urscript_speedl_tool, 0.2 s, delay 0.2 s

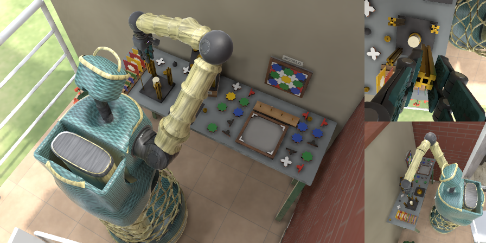R -257 1349 1141, 1 100 0, -63 0 -77, 19. Base. Camera 1678, -5 87 49, 100 6 0

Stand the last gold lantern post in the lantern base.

speedl(in_tool([-0.096, 0.032, 0.055, -0.03, 0.00, -0.16]), a=5)
rq_move(236)
set_base([0.000, 0.000, 0.00])
